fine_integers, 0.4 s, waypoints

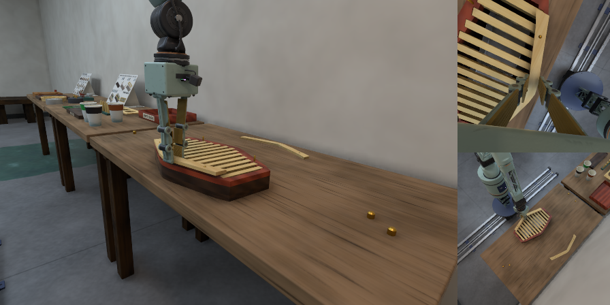R 633 -108 87, 0 0 -100, -97 -24 0, 27. Camera 273 -741 307, 64 71 -29, 75 -66 4
63292,-10826,8670,24689,-19404,-74,2677

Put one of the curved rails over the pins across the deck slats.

63311,-10826,8009,24704,-19414,-42,0
